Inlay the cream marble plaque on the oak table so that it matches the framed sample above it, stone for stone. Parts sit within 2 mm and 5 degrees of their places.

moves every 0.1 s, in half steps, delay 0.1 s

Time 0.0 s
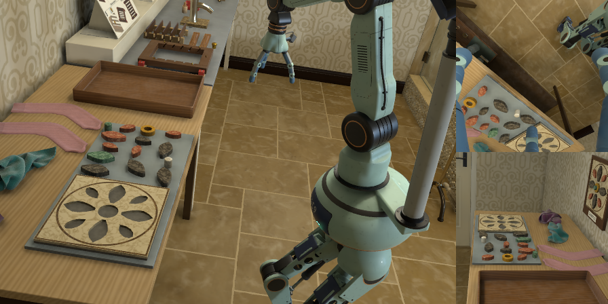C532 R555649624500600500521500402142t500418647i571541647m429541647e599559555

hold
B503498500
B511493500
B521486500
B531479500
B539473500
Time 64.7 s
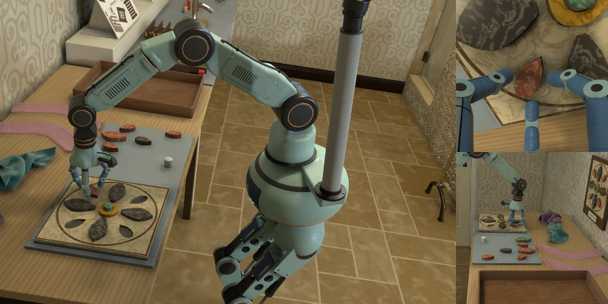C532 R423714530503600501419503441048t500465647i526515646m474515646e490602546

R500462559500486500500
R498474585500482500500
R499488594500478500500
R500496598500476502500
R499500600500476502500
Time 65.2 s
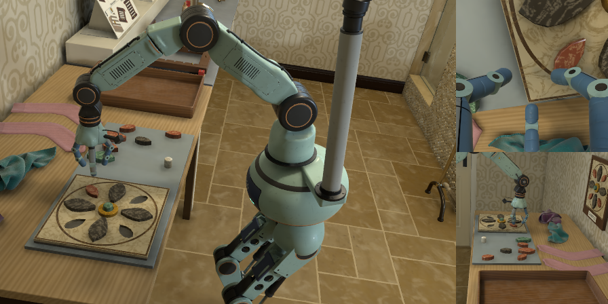C532 R423706550503600501431502428053t500465647i529517647m470517646e493594557

R499500600500478500500
R500500598500478500500
R500500598500476502500
R500502598500476502500
R500504596502478502500
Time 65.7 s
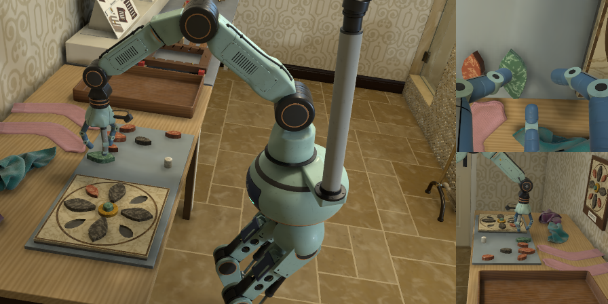C532 R423706577501600500449500414053t500465647i529517647m470517646e493594570

R499506584502480502500
R499510563500480500500
R500514541500484500500
R499516522502492502500
R500510508502496502500
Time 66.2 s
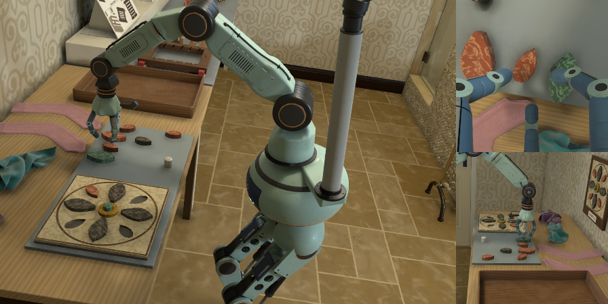C532 R423709595500600500464500407053t500465647i529517647m470517646e492597578

hold
hold
hold
R500514500500500498500
R502528500
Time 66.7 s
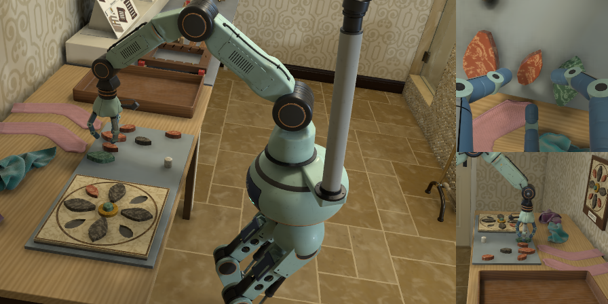C532 R423710596500600500465500406053t500465647i529517647m470517646e492597578

R500536500
R500536500
R500532500
R502522500
R500512500
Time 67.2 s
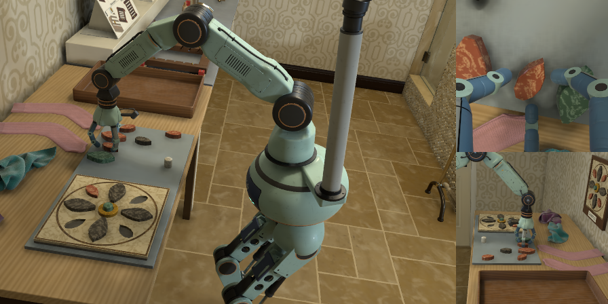C532 R423719596501600500465500406053t500465647i529517647m470517646e488602579

hold
hold
hold
Rt500512500i491495500m510495500
Rt500504499i496498499m504498499
Rt500504500i497498500m503498500
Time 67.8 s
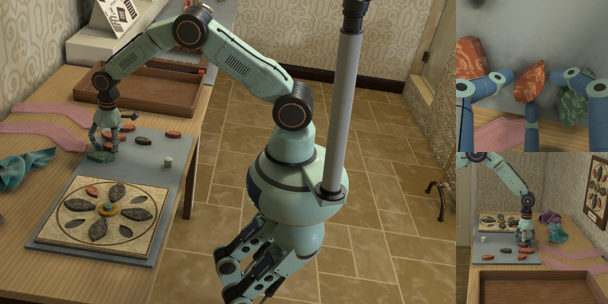C532 R423719596500600500465500406041t500472647i525514647m475514647e488603579

Rt500505500i496498500m504498500
Rt500504500m503498500
Rt500505500i496498500m504498500
Rt500503498i496497498m503498498
Rt500508496i490493495m509495496
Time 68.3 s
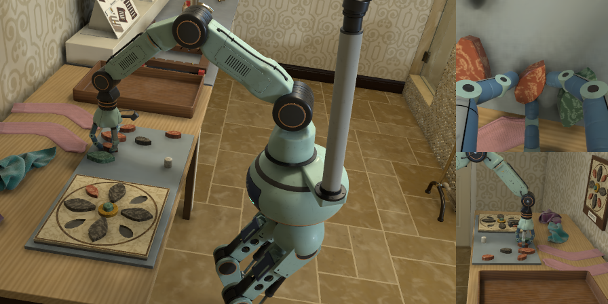C532 R423719596500600500465500406036t500474647i523514647m478513646e488603579

Rt500513494i484490492m515492493
Rt500513495
R500492500t500511496i491492495m509493496
R500482500t500510497i497493498m504494498
R501464496500498500500m503493498
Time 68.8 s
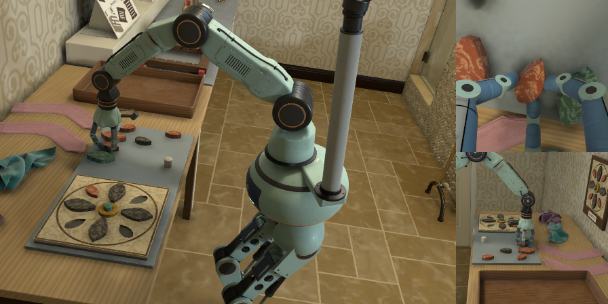C532 R423718596500600500465500406030t500474646i517513645m482512645e489602579

R500446490500492500500i497492498
R499444465500486500500t500511496i496492497m504492497
R498456430500482500500t500513495i495491496m506492496
R500472404500476500500t500514494i493490495m507491495
R500488394502474500500t500515494i493489495m508490495
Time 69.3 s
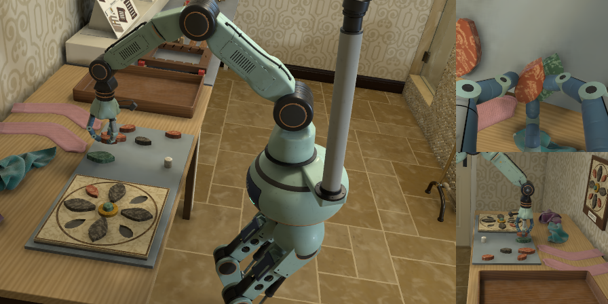C532 R423706582500600500480500402030t500474647i518512645m482511645e493593571

R500498396502474500500m507490496
R498498393500472500500t500514494
R498498391500472500500
R500500394500474500500
R500500392500474500500i494489496m506490496
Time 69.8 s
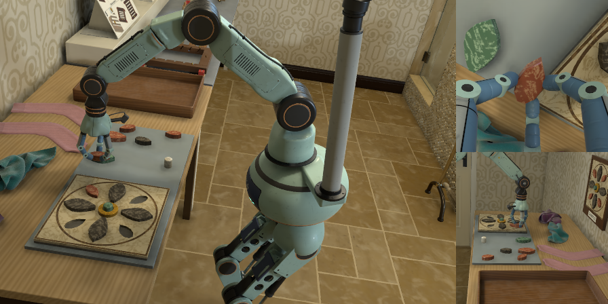C532 R422705553499600502505502400030t500474647i518511645m482511645e494593557

R500500394500474500500
R500500394500472500500
R498500395500472500500
R500500396500474500500i495489496m505490496
R500500392500474500500
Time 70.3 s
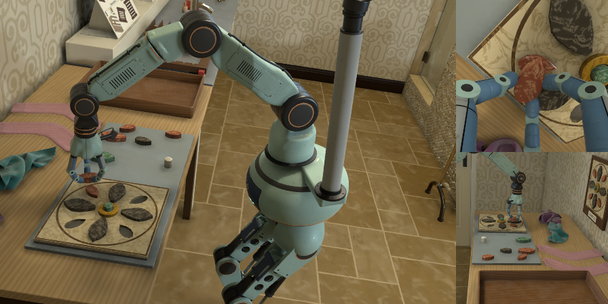C532 R422705523499600503531503405030t500473647i518511645m482510645e494597543

R500502392500474500500
R498502395500474500500i496489497
R499510406500474500500
R500522424500474500500
R500528451500480500500t500516494m504490497
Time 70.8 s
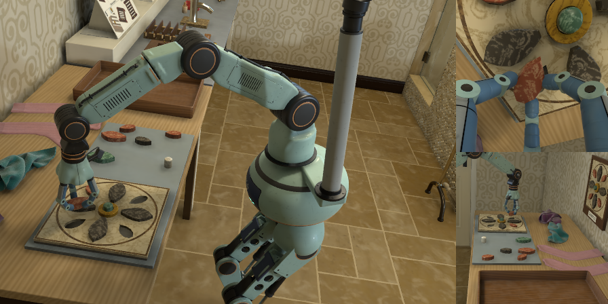C532 R422707498498600504551504414030t500473647i518511645m482510645e493605531

R501528474500486500500
R500518490500492502500
R500508498
hold
hold
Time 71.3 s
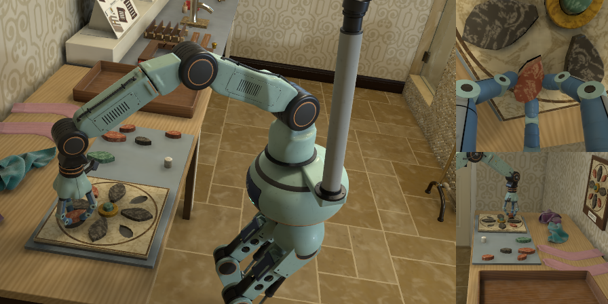C532 R422712493498600504559504419030t500473647i518511645m482510645e492611527

hold
R497508497500506498500
R495516497503510497500
R495518497502508498500
R497512497500504500500
R500510500
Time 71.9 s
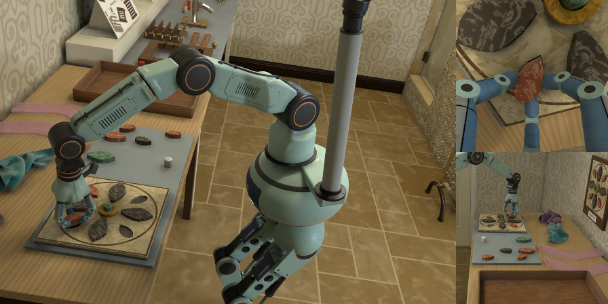C532 R421715492499600505555504416030t500473647i518511645m482510645e490615526

R502512500
R500510500
R500508500
R500504500
hold
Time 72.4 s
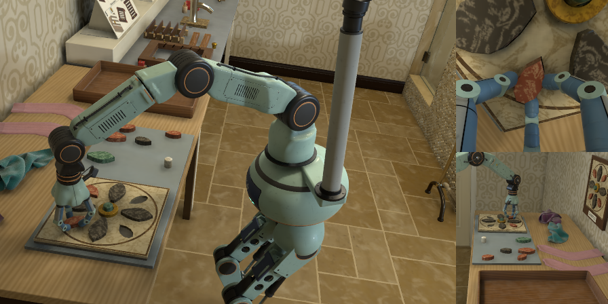C532 R421717492499600505555504416030t500473647i518510645m482510645e490616526

hold
Rt500508497i498495499m502495499
R500500500t500500501i499500500m501500500
Rt500498500i502501500m498501500
R500496500t500496500i504502500m496502500
R500486500t500492499i510505500m490505500
R500474502t500493499i511505501m490506501
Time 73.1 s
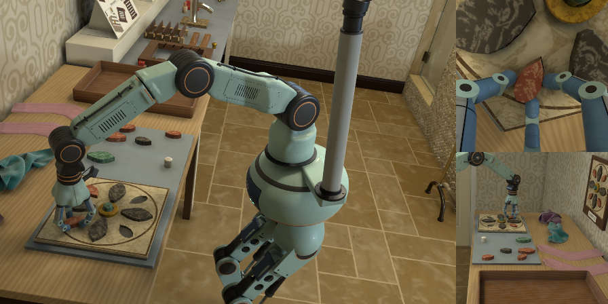C532 R421717492499600505555504416035t500470647i520512645m481511645e490616526

R501462516t500497499i508504501
R503454535
R505462564500502500500
R508476590
R509488602498502498500
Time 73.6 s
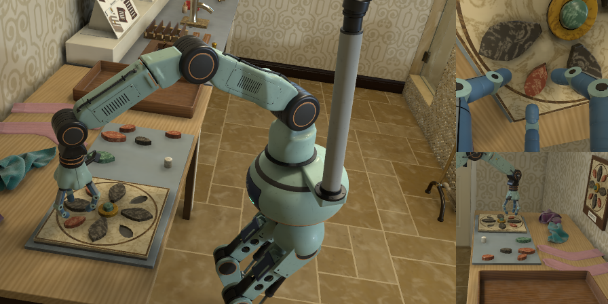C532 R422707500499600504554504416053t500465646i530517646m471517646e492606531

R511496604
R511500604500502500500
R511500604
R509498602500502500500
R508498606
